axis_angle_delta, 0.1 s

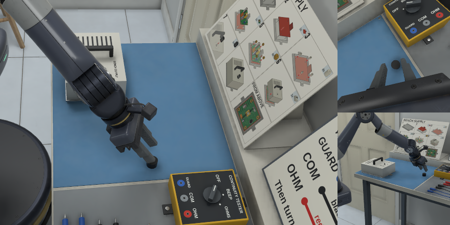R 643 -225 54, 58 2 -81, 3 -100 0, 36. Base. Camera 654 -847 886, 1 67 -74, 98 12 13

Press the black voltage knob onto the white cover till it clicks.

position: 0.0 0.0 0.0
base: 0.0 0.0 0.0
